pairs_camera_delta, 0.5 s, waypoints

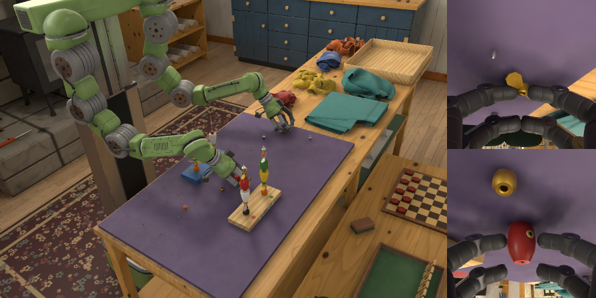R 65 102 1341, 62 47 63, -41 -49 77, 29, tips 18 -21 131, 18 23 131, -18 23 131, -18 -23 131. L 279 -87 1601, 64 73 23, 36 -55 75, 8, tips 18 13 130, 18 -11 130, -18 -7 130, -18 7 130. Base. Camera 1679, -7 -82 -57

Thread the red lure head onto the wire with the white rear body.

R: position x=+1 y=+3 z=+3 rotation rx=+0.0 ry=+0.1 rz=-0.1 grip=-4 thumb thumb_x=+0 thumb_y=+0 thumb_z=-1 index index_x=+0 index_y=-5 index_z=-1 middle middle_x=+0 middle_y=-5 middle_z=-1 ring ring_x=+0 ring_y=+5 ring_z=-1 | L: position x=+0 y=+1 z=+1 grip=-8 thumb thumb_x=+0 thumb_y=-1 thumb_z=+0 index index_x=+0 index_y=+3 index_z=-1 middle middle_x=+0 middle_y=+1 middle_z=-1 ring ring_x=+0 ring_y=-1 ring_z=-1 | base forward=+0 left=+0 turn_left=+0.0
